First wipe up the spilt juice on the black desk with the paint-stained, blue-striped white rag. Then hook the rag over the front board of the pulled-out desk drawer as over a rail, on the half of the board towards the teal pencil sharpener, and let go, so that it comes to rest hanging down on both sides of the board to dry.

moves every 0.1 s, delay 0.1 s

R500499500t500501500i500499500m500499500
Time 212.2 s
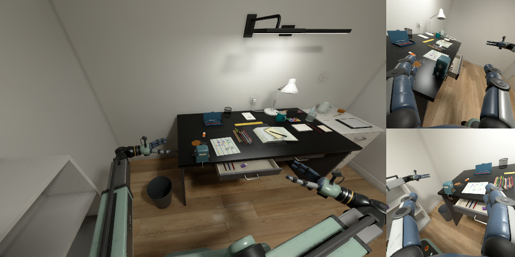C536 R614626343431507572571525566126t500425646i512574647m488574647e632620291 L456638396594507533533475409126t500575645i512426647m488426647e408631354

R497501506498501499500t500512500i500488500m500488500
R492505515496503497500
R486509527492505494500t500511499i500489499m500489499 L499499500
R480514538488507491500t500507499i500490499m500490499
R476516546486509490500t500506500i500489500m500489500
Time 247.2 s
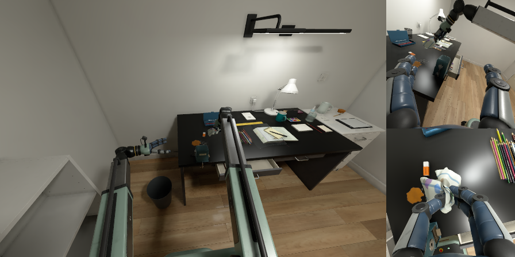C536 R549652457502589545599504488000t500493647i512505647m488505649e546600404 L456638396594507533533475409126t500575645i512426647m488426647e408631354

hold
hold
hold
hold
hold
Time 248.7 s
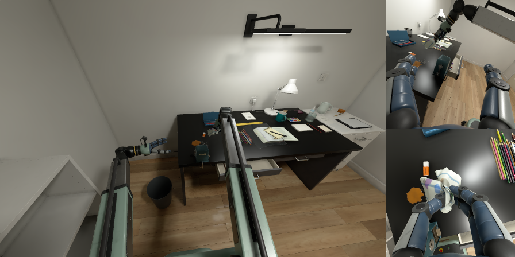C536 R549652457502589545599504488000t500493647i512505647m488505649e546600404 L456638396594507533533475409126t500575645i512426647m488426647e408631354

hold
hold
hold
hold
hold
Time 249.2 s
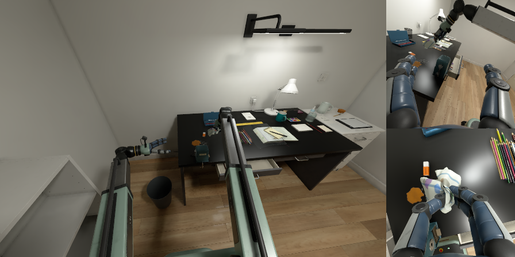C536 R549652457502589545599504488000t500493647i512505647m488505649e546600404 L456638396594507533533475409126t500575645i512426647m488426647e408631354

hold
hold
hold
hold
hold
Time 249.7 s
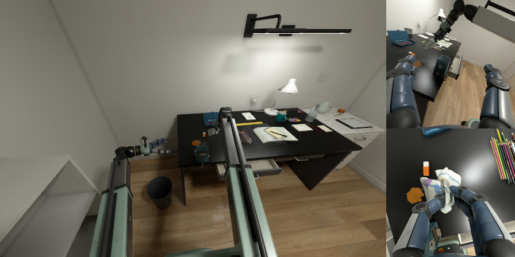C536 R549652457502589545599504488000t500493647i512505647m488505649e546600404 L456638396594507533533475409126t500575645i512426647m488426647e408631354

hold
hold
hold
hold
hold
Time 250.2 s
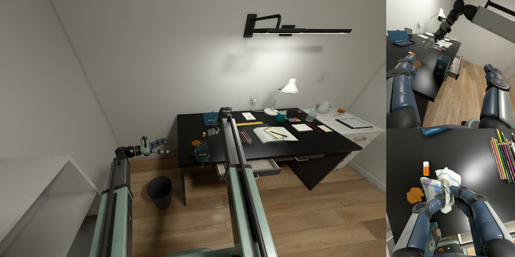C536 R549652457502589545599504488000t500493647i512505647m488505649e546600404 L456638396594507533533475409126t500575645i512426647m488426647e408631354

hold
hold
hold
hold
hold
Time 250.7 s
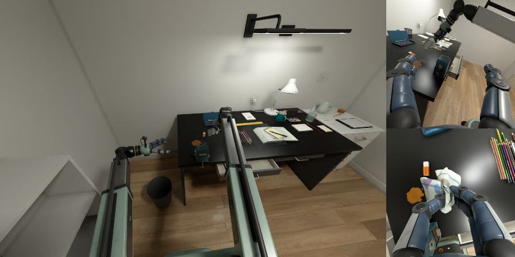C536 R549652457502589545599504488000t500493647i512505647m488505649e546600404 L456638396594507533533475409126t500575645i512426647m488426647e408631354

hold
hold
hold
hold
hold
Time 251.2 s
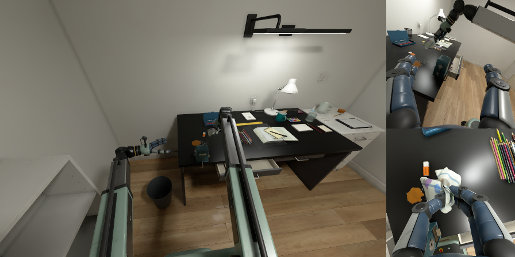C536 R549652457502589545599504488000t500493647i512505647m488505649e546600404 L456638396594507533533475409126t500575645i512426647m488426647e408631354

hold
hold
hold
hold
hold
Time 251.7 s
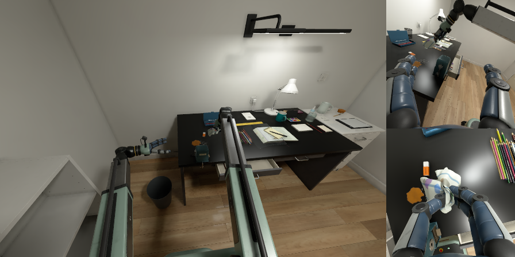C536 R549652457502589545599504488000t500493647i512505647m488505649e546600404 L456638396594507533533475409126t500575645i512426647m488426647e408631354

hold
hold
hold
hold
hold
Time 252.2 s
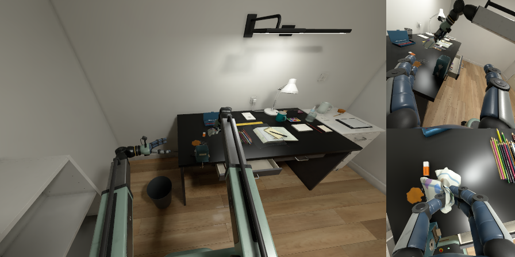C536 R549652457502589545599504488000t500493647i512505647m488505649e546600404 L456638396594507533533475409126t500575645i512426647m488426647e408631354

hold
hold
hold
hold
R500510496498503499500
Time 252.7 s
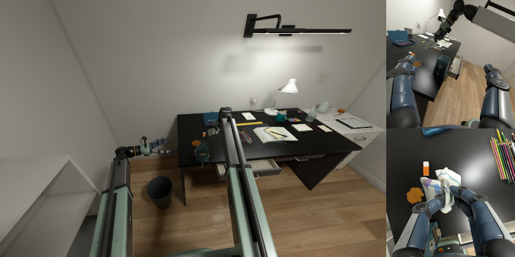C536 R549652457502589545599504488000t500493647i512505647m488505649e546600404 L456638396594507533533475409126t500575645i512426647m488426647e408631354

R500522493496507497500
R497534492494511496500
R492537493495512496500
R481533498499512499500
R471526503504511502500
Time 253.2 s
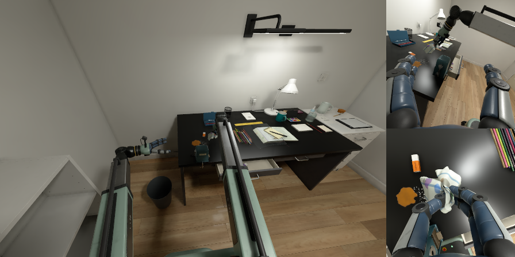C536 R547663454510591540597499476000t500493647i512505647m488505649e542607405 L456638396594507533533475409126t500575645i512426647m488426647e408631354

R463519507508510505500
R462517509509509506500
R464517508508506506500
R468519507505503507500
R471521505504500507500
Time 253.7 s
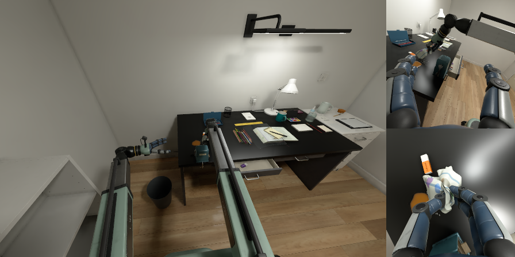C536 R532672457510588547593509464000t500493647i512505647m488505649e529617404 L456638396594507533533475409126t500575645i512426647m488426647e408631354

R474522505503500508500
R474524504504499508500
R475524504503500507500
R476520503503499507500
R478515501502499506500
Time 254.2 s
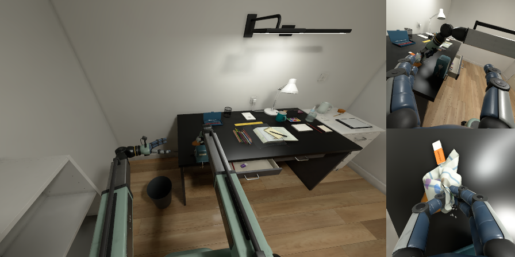C536 R521683460500586551591521465000t500493647i512505647m488505649e524627403 L456638396594507533533475409126t500575645i512426647m488426647e408631354

R481509500502499505500
R483506499501499504500
R485503499500499503500
R486501499500499503500
R487500499500499503500
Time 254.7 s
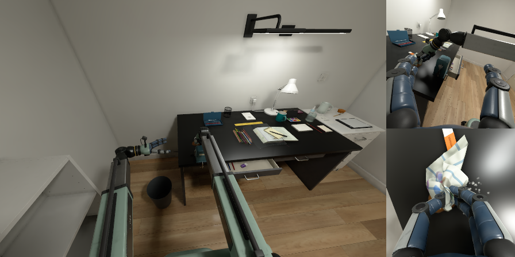C536 R513687460494585553590527466000t500493647i512505647m488505649e520632403 L456638396594507533533475409126t500575645i512426647m488426647e408631354

R487499499500500503500
R487499498499500503500
R486499498499499503500
R486499498
R486499498
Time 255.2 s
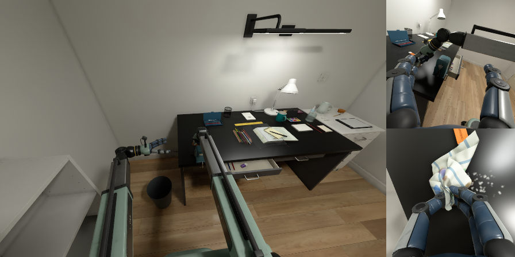C536 R507687459490585552589531467000t500493647i512505647m488505649e517632403 L456638396594507533533475409126t500575645i512426647m488426647e408631354

R486499498
R486499498501500500500
R486499498502501499500
R486499498
R486499498501501498500
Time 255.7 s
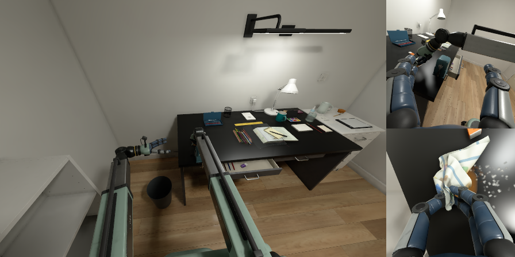C536 R501687458490584553589531467000t500493647i512505647m488505649e512632402 L456638396594507533533475409126t500575645i512426647m488426647e408631354

R486499499501500498500
R486499498501500498500
R485499498502500498500
R486498498502501498500
R486498498
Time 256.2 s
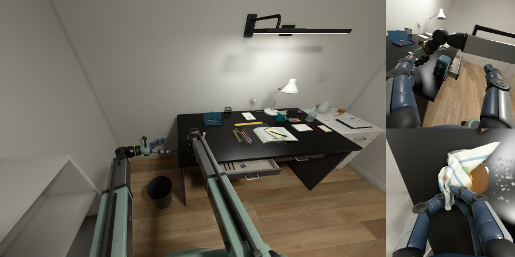C536 R494687458492584554590529467000t500493647i512505647m488505649e505633400 L456638396594507533533475409126t500575645i512426647m488426647e409631354

R486499498501500499500
R486499498501500499500
R486499498502499500500
R486499498502499500500
R486499498502499500500
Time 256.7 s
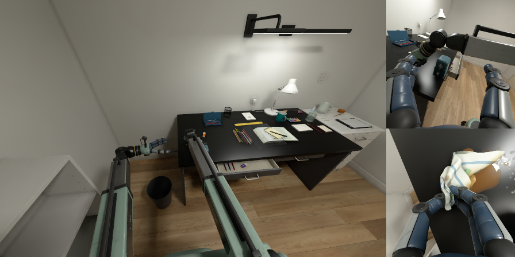C536 R488687457494582556590529468000t500493647i512505647m488505649e499633399 L456638396594507533533475409126t500575645i512426647m488426647e409631354

R486499498502499500500
R487499498502498501500
R487499498
R486499497502498501500
R486499497
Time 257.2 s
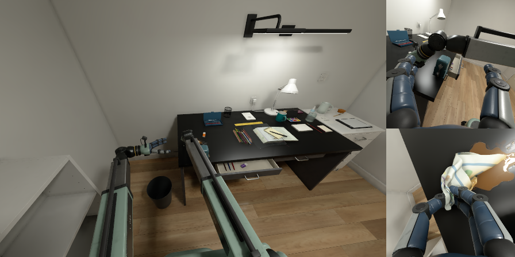C536 R482687456492581558591530471000t500493647i512505647m488505649e495634397 L456638396594507533533475409126t500575645i512426647m488426647e409631354

R486499497502499500500
R487499498502499500500
R486499498502498500500
R486499498502498501500
R486498497
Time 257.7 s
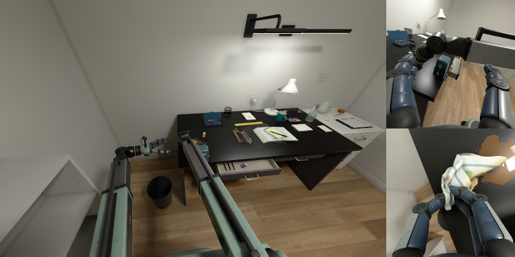C536 R476686455490579560591531474000t500493647i512505647m488505649e491635395 L456638396594507533533475409126t500575645i512426647m488426647e409631354

R487496497502498501500
R487493497501497500500
R487490497501495499500
R486485496500493497500
R487480495500491496500
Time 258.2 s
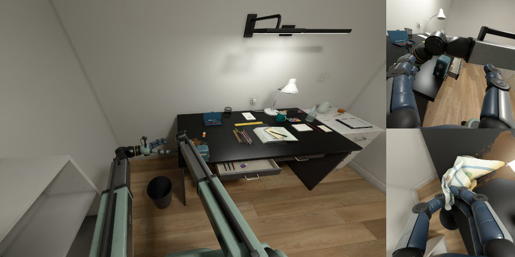C536 R470684454488578561592532478000t500493647i512505647m488505649e487634394 L456638396594507533533475409126t500575645i512426647m488426647e409631354

R488475494499490496500
R491472493498490496500
R495465492497490497500
R500457491495491497500
R505451491494491497500
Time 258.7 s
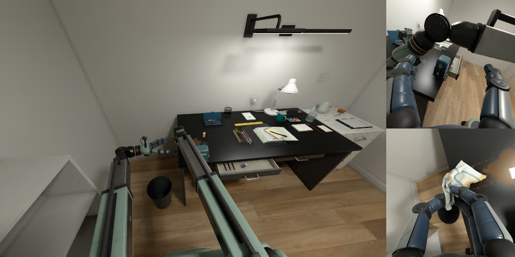C536 R466673451484580557596526491000t500493647i512505647m488505649e485624393 L456638396594507533533475409126t500575645i512426647m488426647e409631354

R507449491493491498500
R507455492494492498500
R506465493495494498500
R504479496
hold
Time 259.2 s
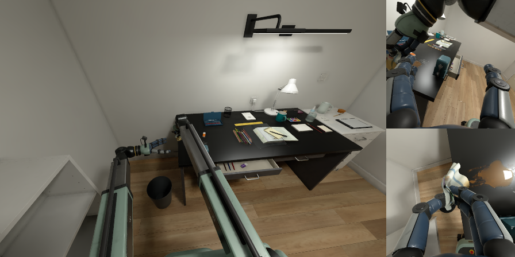C536 R468655448481585548598522500000t500493647i512505647m488505649e488605395 L456638396594507533533475409126t500575645i512426647m488426647e409631354

hold
hold
hold
hold
hold
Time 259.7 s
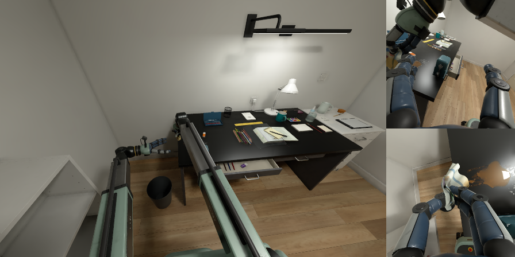C536 R469653448481586548598522501000t500493647i512505647m488505649e489603395 L456638396594507533533475409126t500575645i512426647m488426647e409631354

hold
hold
hold
hold
hold
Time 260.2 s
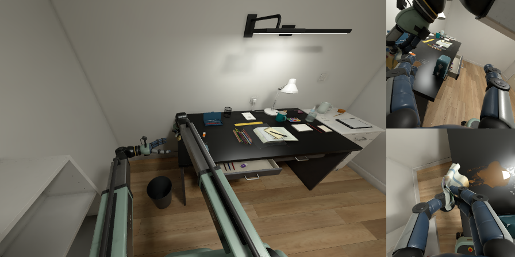C536 R469653448481586548598522501000t500493647i512505647m488505649e489603395 L456638396594507533533475409126t500575645i512426647m488426647e409631354

hold
R501507499500495500500
R503516499500491499500
R505529499500485498500
R507535499501482497500
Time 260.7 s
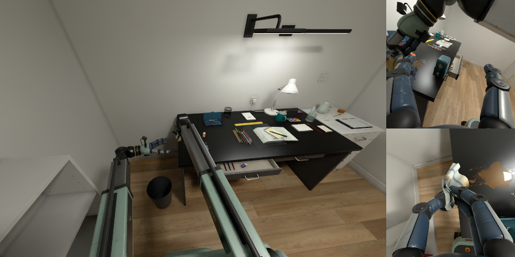C536 R469657447478586546598521507000t500493647i512505647m488505649e490605395 L456638396594507533533475409126t500575645i512426647m488426647e409631354

R513535501501481496500
R520529505503483495500
R527522509504486494500
R531517511505488494500
R532515511505490493500
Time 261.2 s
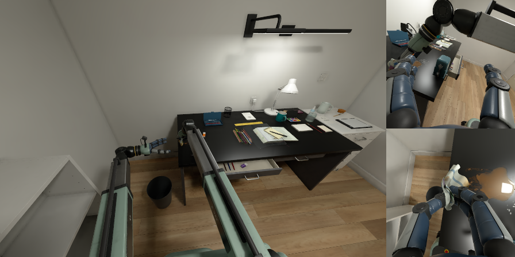C536 R476670449473586543594513532000t500493647i512505647m488504649e498616398 L456638396594507533533475409126t500575645i512426647m488426647e409631354

R531515510505492493500
R528516510505494493500
R525517509504495493500
R523519508504496493500
R522519508504497493500
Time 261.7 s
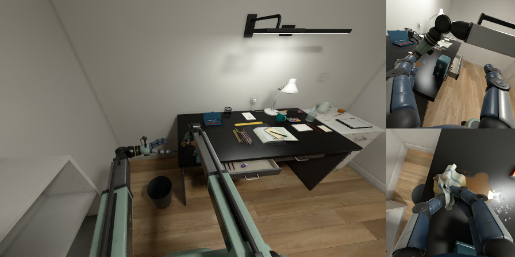C536 R489678454477586546591501542000t500493647i512505647m488504649e507623401 L456638396594507533533475409126t500575645i512426647m488426647e409631354

R522519507504497493500
R523518507504497494500
R521513506503498495500
R518508505502499496500
R514505503
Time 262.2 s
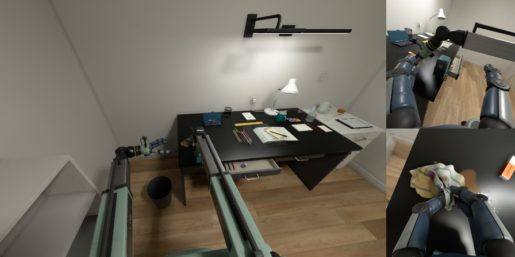C536 R498685457483585550588491546000t500493647i512504647m488504649e512630402 L456638396594507533533475409126t500575645i512426647m488426647e409631354

R513503502501500498500
R513502502
R513501502
R513500502500500499500
R513499501
